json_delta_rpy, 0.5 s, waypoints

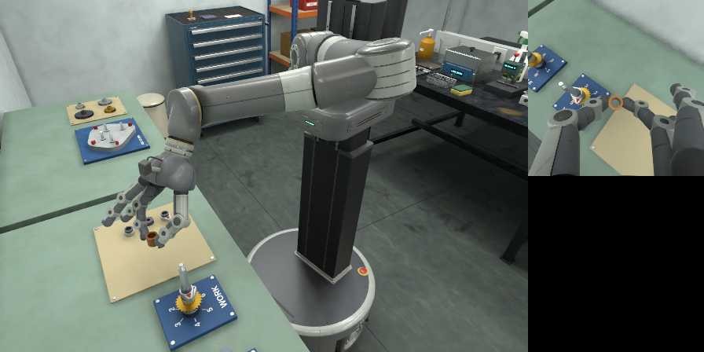R 666 108 1018, 58 20 -79, 36 -93 3, 19, tips 0 -23 176, 30 98 175, 0 19 178, -30 108 170. Base. Camera 848 678 1551, -54 -62 -58, -75 66 -1

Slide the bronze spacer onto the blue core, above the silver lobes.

{"arm": {"position": {"x": -7.2, "y": 93.1, "z": 25.2}, "rotation": {"roll": 0.0, "pitch": 0.0, "yaw": -1.3}, "grip": 0.03, "thumb": {"thumb_x": 0.0, "thumb_y": 9.5, "thumb_z": -3.0}, "index": {"index_x": 0.0, "index_y": -1.4, "index_z": 0.8}, "middle": {"middle_x": 0.0, "middle_y": -13.6, "middle_z": -5.1}, "ring": {"ring_x": 0.0, "ring_y": 1.6, "ring_z": -0.9}}, "base": {"forward": 0.2, "left": 0.0, "turn_left": 0.0}}
